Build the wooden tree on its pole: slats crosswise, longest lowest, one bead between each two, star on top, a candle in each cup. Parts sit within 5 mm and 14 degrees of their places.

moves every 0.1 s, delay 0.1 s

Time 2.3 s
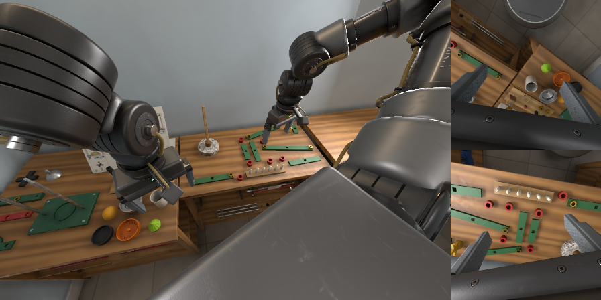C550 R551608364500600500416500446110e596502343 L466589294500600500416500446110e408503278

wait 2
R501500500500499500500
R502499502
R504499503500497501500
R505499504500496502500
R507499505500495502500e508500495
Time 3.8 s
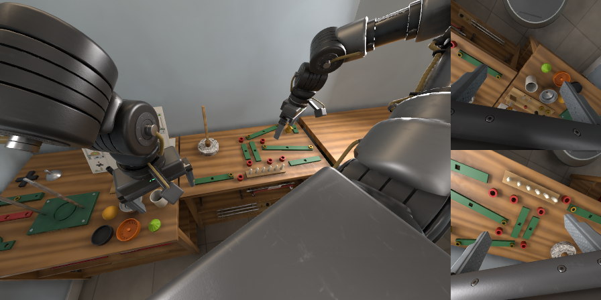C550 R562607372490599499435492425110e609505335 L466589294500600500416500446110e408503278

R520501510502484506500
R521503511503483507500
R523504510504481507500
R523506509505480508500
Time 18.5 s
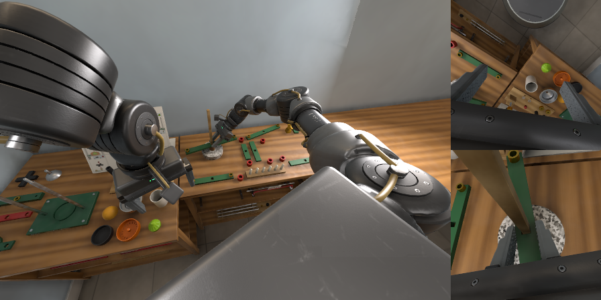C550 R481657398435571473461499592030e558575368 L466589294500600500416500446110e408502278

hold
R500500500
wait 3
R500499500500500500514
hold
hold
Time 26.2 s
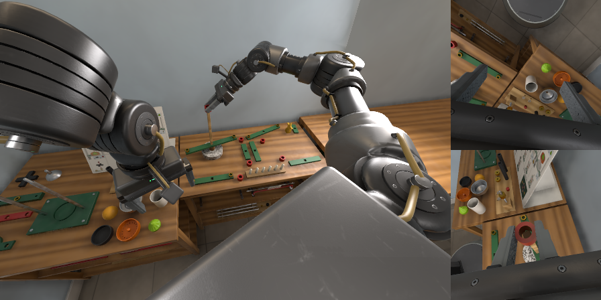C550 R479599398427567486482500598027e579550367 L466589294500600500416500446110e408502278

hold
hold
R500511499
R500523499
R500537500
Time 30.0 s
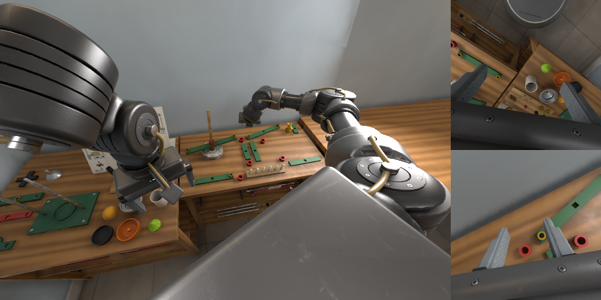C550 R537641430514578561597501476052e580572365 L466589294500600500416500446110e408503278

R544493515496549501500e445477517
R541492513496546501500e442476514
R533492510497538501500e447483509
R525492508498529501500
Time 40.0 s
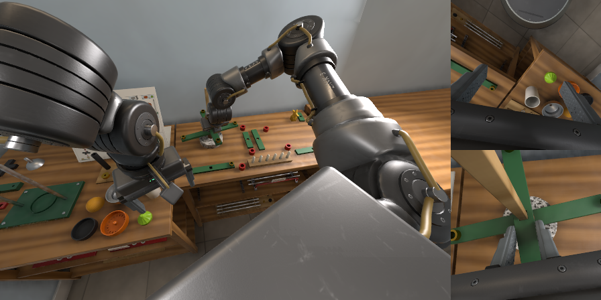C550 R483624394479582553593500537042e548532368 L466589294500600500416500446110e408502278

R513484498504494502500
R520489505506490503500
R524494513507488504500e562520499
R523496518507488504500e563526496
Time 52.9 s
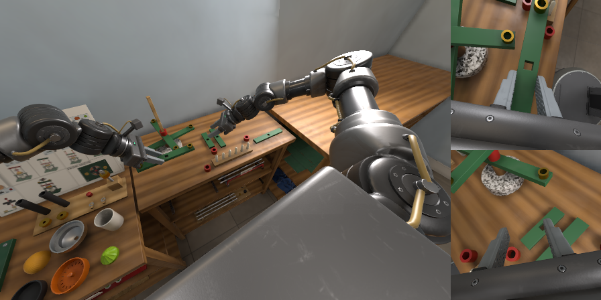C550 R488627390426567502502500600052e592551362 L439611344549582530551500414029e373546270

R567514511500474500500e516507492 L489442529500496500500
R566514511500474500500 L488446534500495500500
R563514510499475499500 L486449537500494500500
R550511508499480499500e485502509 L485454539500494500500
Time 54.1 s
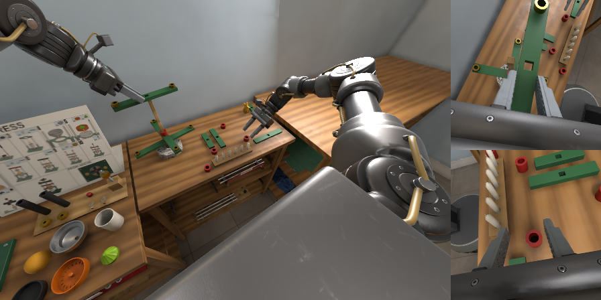C550 R528635396435567464452500588052e591552363 L428571372544582536563500423029e398521283

L499501503
L495503511500499500500
L493505516
L493505516
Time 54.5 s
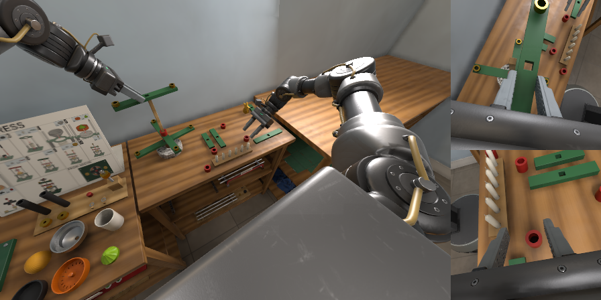C550 R528635397435567464452500588052e591552363 L427572375544582536564500423029e403522286

L495504512
L497503506
L498504501
L499504499501500500500
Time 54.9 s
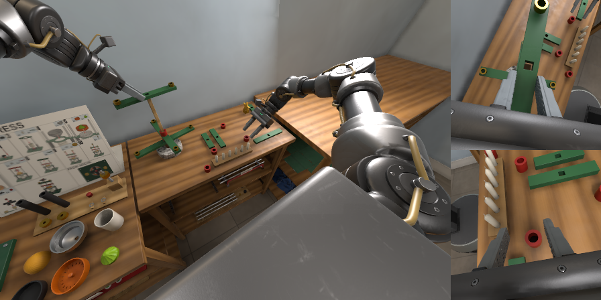C550 R528635396435567464452500588052e591552362 L425573379544582536564500423029e408523289

L500504499
hold
L500500500
hold
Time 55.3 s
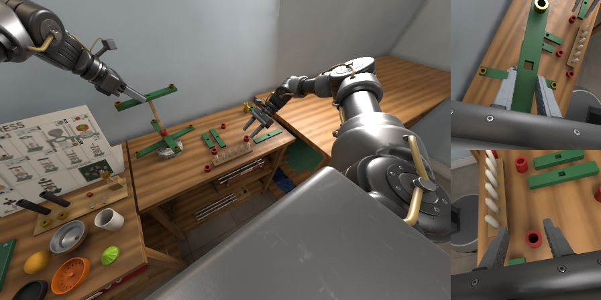C550 R528635396435567464452500588052e591552362 L426575379544582537564500423029e407524288

hold
hold
hold
R499507503 L500513500
R499515506 L500527500
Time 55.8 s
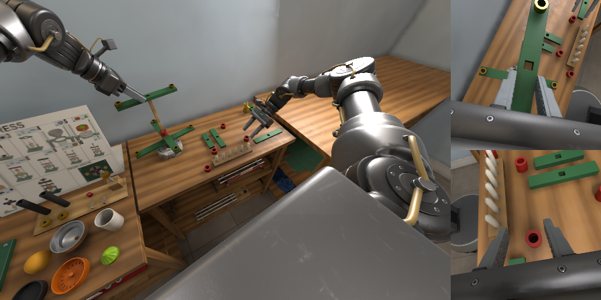C550 R528636397435567464452500588052e590553363 L425576379544582537564501423029e406524289

R498523505 L499543500
R498525502 L499549500
R500521500 L500553499
R501514500500500500466 L500552500
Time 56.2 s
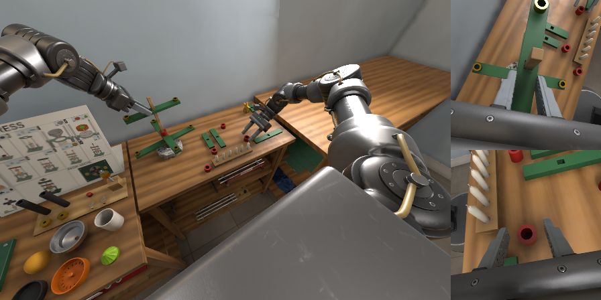C550 R528645398435567464452500588052e586559364 L426597379544582537564500423029e400535289

R500506500 L500550500
L499546500
L500535499
L500523499
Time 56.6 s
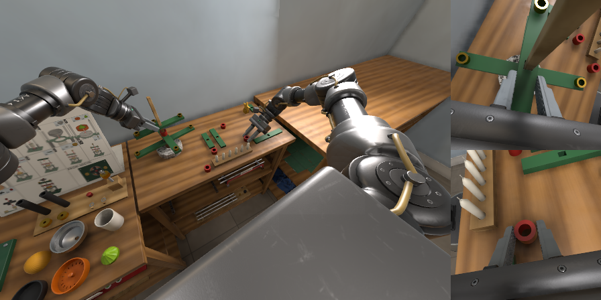C550 R528647398435567464452500587029e586560364 L425613379544582537564500423029e398547289

L500510500
hold
hold
hold
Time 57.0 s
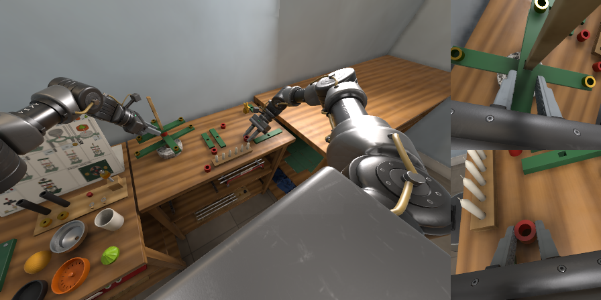C550 R528646398435567464452500587029e586560364 L425615379544582537564500423029e398549289

L500501500500500500514
R499498500 L499499499
R497487500 L496492492
R492474499 L493485483
R477464495 L497486466
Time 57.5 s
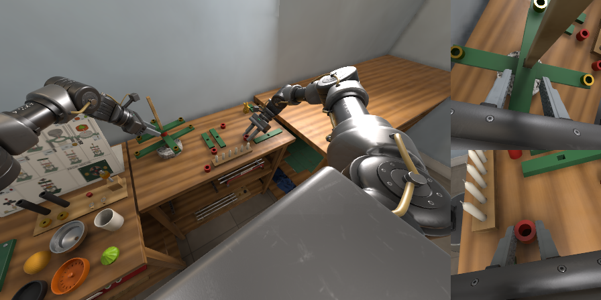C550 R526642398435567464452500588029e587557364 L424613376544582537564500423043e393547286

R461459491 L504493450e449504463
R450458490 L509501439
R447458491 L511508436
R447458491 L514513435499500499500
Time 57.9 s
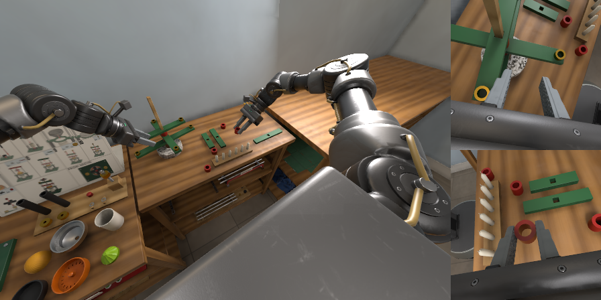C550 R509626395435567464452500587029e585549365 L427612355544582538564501423043e374550271

R447458491500500501500 L514515438
R447458491 L511514449
R447458491 L507511465
R447458491 L504507482
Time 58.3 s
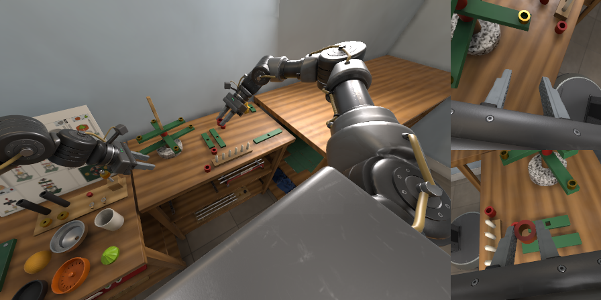C550 R485607391435567464451500587029e576542367 L431617334544582537564500423043e364555259

R447459491
R446457491
R447457491
R447458490
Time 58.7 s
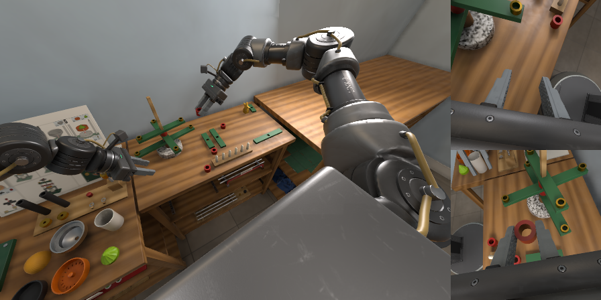C550 R464590387435567464451500587029e562535369 L431618333544582537564500423043e364556258

R447458490
R448459490
R451461492
R461469493
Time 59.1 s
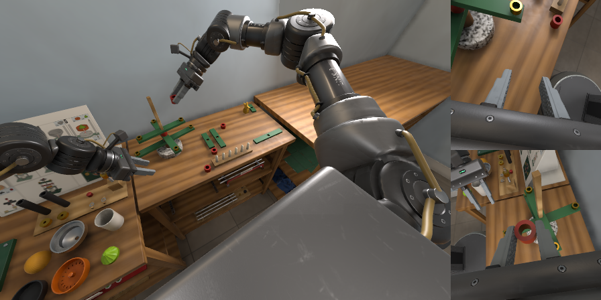C550 R444574384435567464451500587029e545527367 L431618333544582537564500423043e364556258

R472477495
R486489498
hold
hold
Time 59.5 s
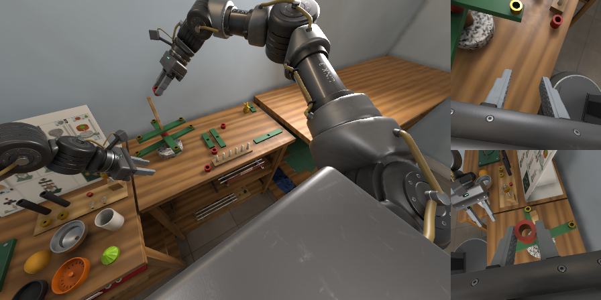C550 R438570383435567464452500587029e537524365 L431618333544582537564500423043e364556258

hold
hold
R490501498
R481503497
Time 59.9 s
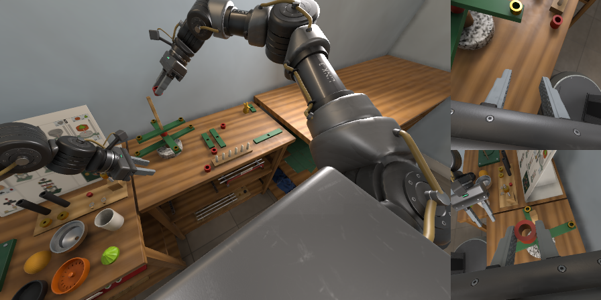C550 R437570383435567464452500588029e536524365 L431618333544582537564500423043e364556258

R475505496
R477505497
R485505498
R494504500
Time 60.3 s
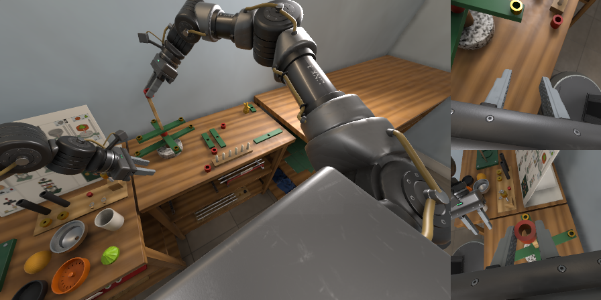C550 R429572381435567464451500587029e528525364 L431618333544582537564500423043e364556258

R499505501
R500504500
R500503500
hold
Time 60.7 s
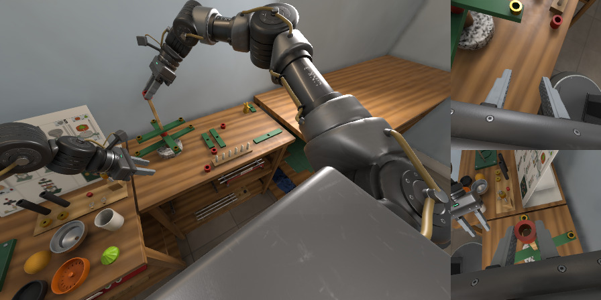C550 R428574382435567464452500588029e527527364 L431618333544582537564500423043e364556258

hold
hold
R501513499
R501526499
R500540500
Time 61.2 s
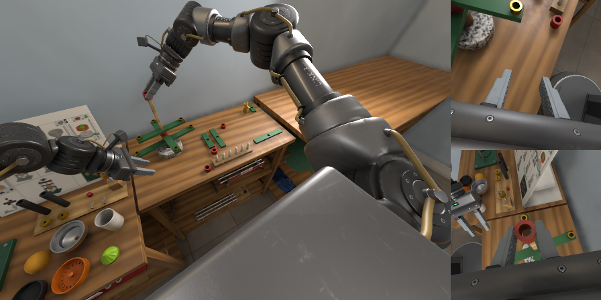C550 R428577382435567464451500587029e528529365 L431618333544582537564500423043e364556258

R500546501 L501500500
R501550500
R501549499
R501546500
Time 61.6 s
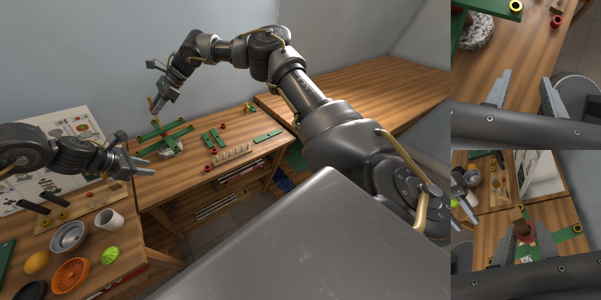C550 R428595381435567464451500587029e528540367 L432618333544582537564500423043e364556258

R501542500
R500532500
R501521500
R500509500
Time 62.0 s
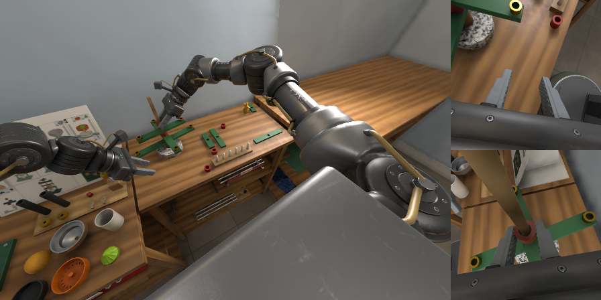C550 R428611381435567464451500587029e527548367 L432618333544582537564500423043e364556258

hold
hold
hold
R501500500500500500514
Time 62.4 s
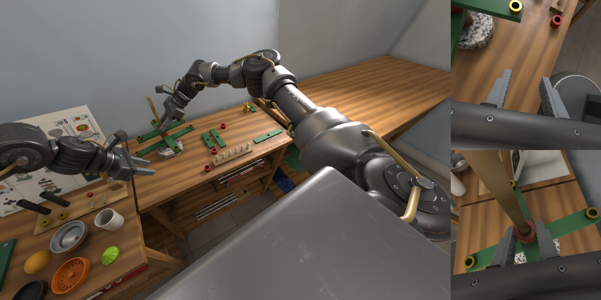C550 R428612381435567464452500587029e527549367 L432618333544582537564500423043e364556258

R502499501500500500523
R510493504
R520486508
R537483511
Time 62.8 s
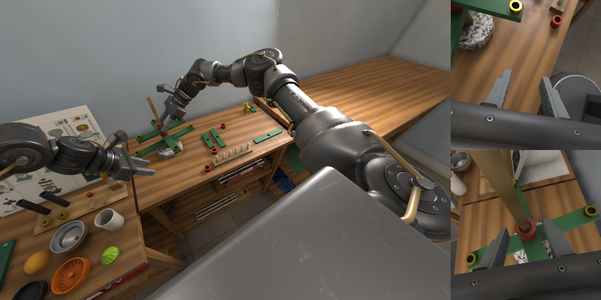C550 R432609383435567464452500588052e531547368 L432618333544582537564500423043e364556258

R550486511500500499500
R560493511
R563500510
R564507510
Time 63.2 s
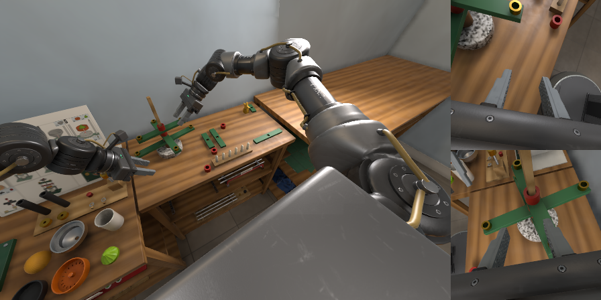C550 R454606387435568465452500588052e550543370 L432618333544582537564500423043e364556258

R562512510500500499500
R562516510
R561517510500499499500
R562518510500499499500
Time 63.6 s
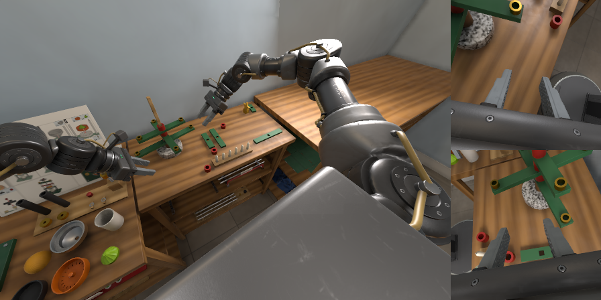C550 R482612392436568465452500588052e569544369 L432618333544582537564500423043e364556258

R561519510
R561520510500500499500
R560519510
R561519510501500499500
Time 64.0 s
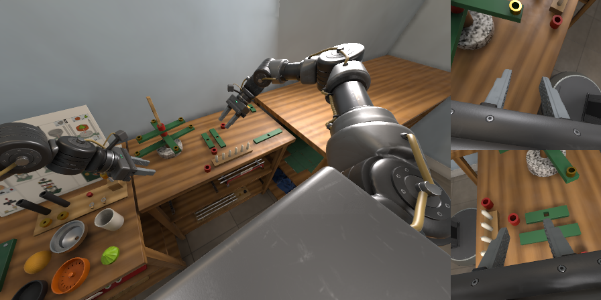C550 R503619395436569465452500588052e582545366 L432618333544582537564500423043e364556258

R561519510
R561519510500499499500
R561519510500499499500
R561519510
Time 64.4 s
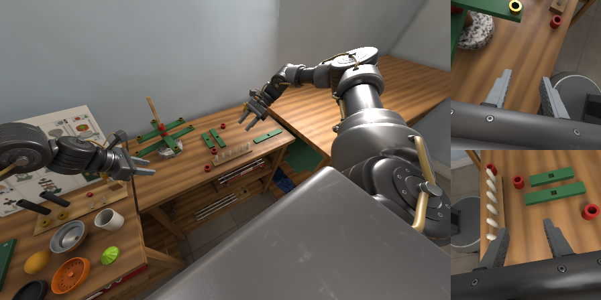C550 R531628400437569465451500587052e589547363 L432618333544582537564500423043e364556258

R560519510500500498500
R558518510
R554517509
R544514507501500499500
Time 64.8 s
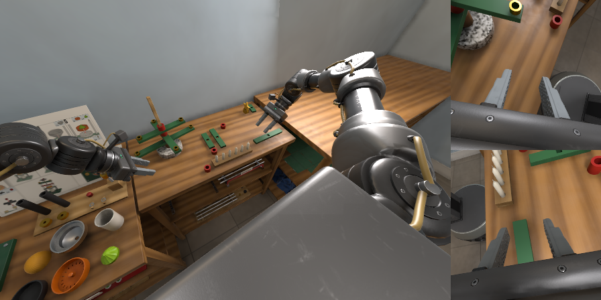C550 R551634403438570465451501587052e590551363 L432618333544582537564500423043e364556258

R531510505
R516505502
hold
hold
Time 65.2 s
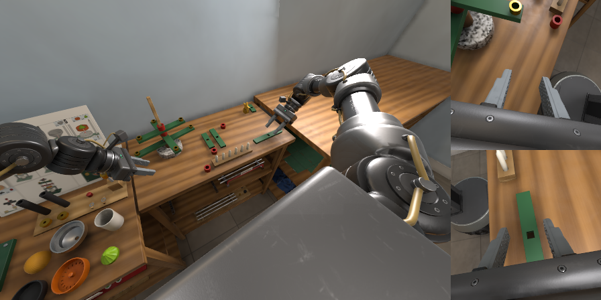C550 R559637405438571465451500587052e591554363 L431618333544582537564500423043e364556258

hold
hold
R499508500
R498516501
R499521500
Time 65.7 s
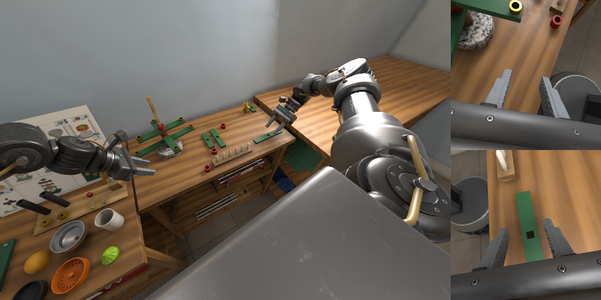C550 R559640405439571465451500587052e590556363 L432618333544582537564500423043e364556258

R500520501
R500516500
R500511500500500500466
R500505499
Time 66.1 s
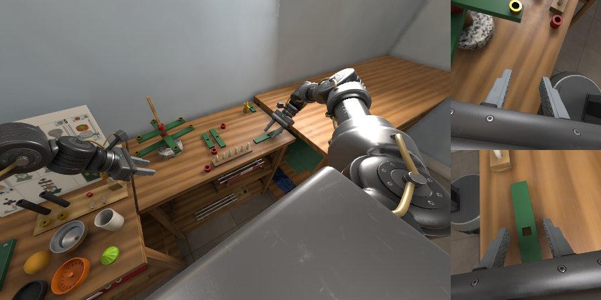C550 R559646405439571465451500587052e588562363 L432618333544582537564500423043e364556258

hold
hold
R500500500
hold
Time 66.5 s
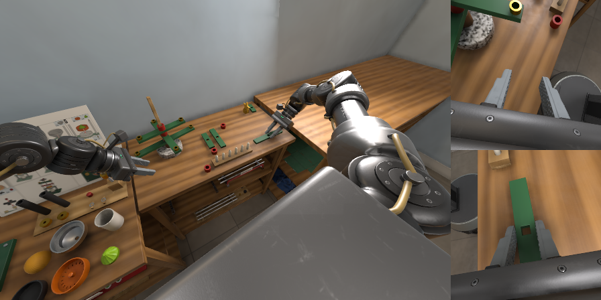C550 R559647405439571465451500587029e588562363 L432618333544582537564500423043e364556258

R499498500
R497487499500501500500
R492475498500503500500
R476468495500508500500
R459467492500513500500
